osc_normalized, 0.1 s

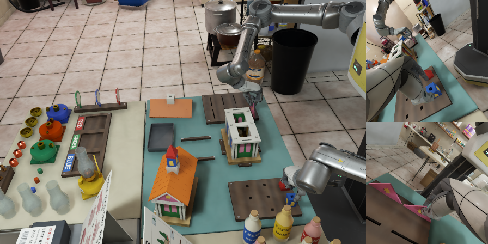R 476 -220 65, -13 0 -99, -99 0 13, 0, tips 17 41 134, 18 61 135, 7 47 80, -11 43 71. L 459 322 77, 0 0 -100, 0 100 0, 22, tips 14 -24 134, 16 -77 135, 7 -47 80, -11 -44 71. Base. Camera 843 1014 1008, -2 -77 -64, -100 6 -5

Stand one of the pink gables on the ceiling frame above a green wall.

[0.002, -0.004, 0.000, 0.000, 0.000, 0.000, 1.00, 0.003, 0.012, 0.000, 0.000, 0.000, 0.000, 0.000, 0.000, 0.000, 0.000, 0.000, 0.000, 0.000, 0.000, 0.000, 0.000, 0.000, 0.000, 0.57, 0.000, 0.000, 0.000, 0.000, 0.000, 0.000, 0.000, 0.000, 0.000, 0.000, 0.000, 0.000, 0.000, 0.000, 0.000]
